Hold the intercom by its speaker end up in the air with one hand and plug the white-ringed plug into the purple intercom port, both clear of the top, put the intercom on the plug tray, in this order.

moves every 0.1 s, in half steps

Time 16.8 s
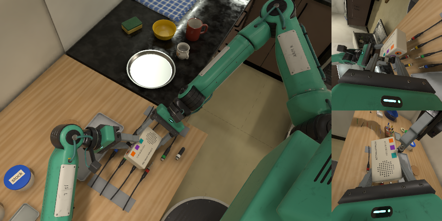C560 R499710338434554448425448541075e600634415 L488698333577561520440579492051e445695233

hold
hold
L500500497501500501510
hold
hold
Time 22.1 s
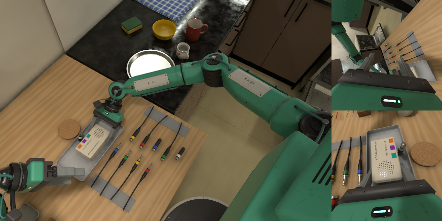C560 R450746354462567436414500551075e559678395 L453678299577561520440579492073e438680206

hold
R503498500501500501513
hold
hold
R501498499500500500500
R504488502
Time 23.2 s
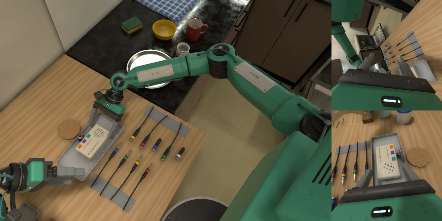C560 R453732358462567437414500551088e564669401 L453678299577561520440579492073e438680206

R562420524
R573428522
R566442517
R551456513
R530474508
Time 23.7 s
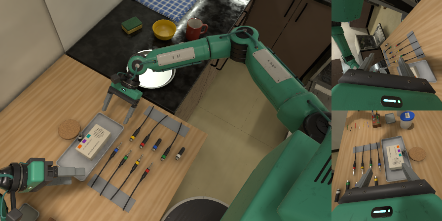C560 R468715363461567437414499552088e581659410 L453678299577561520440579492073e438680206

R514488503
hold
hold
hold
hold
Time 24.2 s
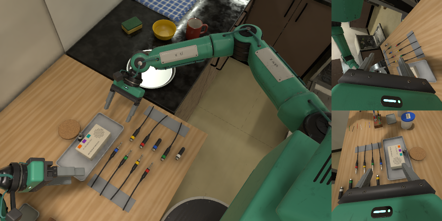C560 R470714364462567436414500551088e582658411 L453678299577561520440579492073e438680206

hold
hold
hold
hold
hold
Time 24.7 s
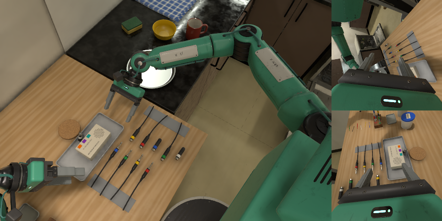C560 R470714364462567436414500551088e582658411 L453678299577561520440579492073e438680206

done
